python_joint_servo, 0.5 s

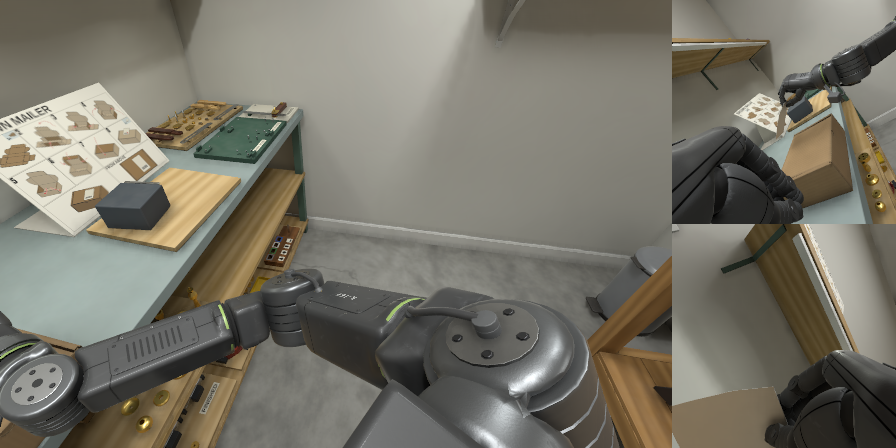R joints 55 11 -74 90 138 57 -103, 632 89 191, 90 11 -43, 39 26 88, 0, tips 13 35 104, 20 45 105, 5 42 105, -8 36 47, -18 35 43. L joints 103 114 -105 121 132 -47 -52, 371 370 183, 25 -34 -90, -69 59 -42, 0, tips 12 -35 104, 18 -42 105, 3 -41 105, -10 -42 102, -23 -44 92. Torso joints 672. Base. Head -50 40. Camera 106 -62 552, 49 -59 -64, -77 -64 0
right.servo_j([0.963, 0.183, -1.285, 1.573, 2.401, 0.999, -1.802])
right.gripper.move(0.000)
right.move_thumb(0.013, 0.035, 0.104)
right.move_index(0.020, 0.045, 0.105)
right.move_middle(0.005, 0.042, 0.105)
right.move_ring(-0.008, 0.036, 0.047)
right.move_little(-0.018, 0.035, 0.043)
left.servo_j([1.806, 1.995, -1.825, 2.108, 2.312, -0.814, -0.916])
left.gripper.move(0.000)
left.move_thumb(0.012, -0.035, 0.104)
left.move_index(0.018, -0.042, 0.105)
left.move_middle(0.003, -0.041, 0.105)
left.move_ring(-0.010, -0.042, 0.102)
left.move_little(-0.023, -0.044, 0.092)
torso.move(0.672)
base.move(0.000, 0.000, 0.000)
head.move(-0.872, 0.698)

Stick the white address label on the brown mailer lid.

right.servo_j([0.962, 0.186, -1.284, 1.575, 2.401, 0.999, -1.802])
right.move_thumb(0.013, 0.044, 0.100)
right.move_index(0.018, 0.040, 0.102)
right.move_middle(0.004, 0.035, 0.101)
left.servo_j([1.804, 1.996, -1.823, 2.112, 2.309, -0.812, -0.912])
left.move_thumb(0.012, -0.038, 0.103)
left.move_index(0.018, -0.039, 0.104)
left.move_middle(0.003, -0.040, 0.105)
base.move(-0.030, 0.090, -0.095)
